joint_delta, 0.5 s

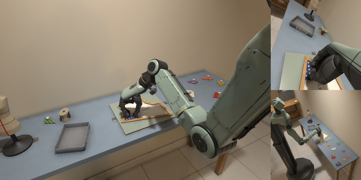R joints -24 10 103 30 -91 -51, 477 302 38, 0 0 -100, 15 99 0, 21, tips 19 36 149, 31 76 150, 8 76 149, -13 48 80. Torso joints 649. Base. Camera -176 251 552, 86 3 -51, 1 -100 -5

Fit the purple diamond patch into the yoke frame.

R562505560453493618501t500499500i500501500m500501500r500500500
